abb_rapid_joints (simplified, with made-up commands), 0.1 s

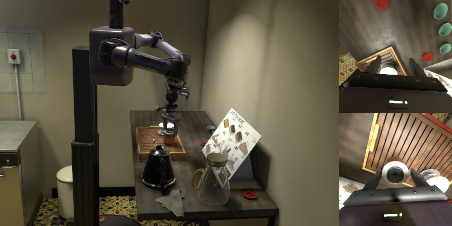R joints 80 4 -112 94 -68 -12 140, 353 38 976, 0 0 -100, -63 77 0, 85. L joints 92 67 -111 114 -72 -7 26, 396 301 1052, 0 0 -100, 94 -35 0, 79. Torso joints 930. Base. Camera 379 -1665 1640, -2 95 -31, 100 4 6
T_ROB_R: MoveAbsJ [79.6,4.2,-112.1,94.2,-67.7,-12.4,140.2], v10, fine, tool0;
T_ROB_R: g_MoveTo 84.7;
T_ROB_L: MoveAbsJ [91.8,67.0,-111.1,114.3,-71.9,-7.3,25.7], v10, fine, tool0;
T_ROB_L: g_MoveTo 78.5;
Set_torso [930.0];
Set_base [0.0,0.0,0.0];

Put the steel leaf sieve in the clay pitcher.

T_ROB_R: MoveAbsJ [79.7,4.4,-111.9,94.4,-67.8,-12.3,140.2], v10, fine, tool0;
T_ROB_L: MoveAbsJ [91.5,66.2,-111.0,113.7,-71.7,-7.3,25.9], v40, fine, tool0;
Set_base [0.1,-0.1,0.0];
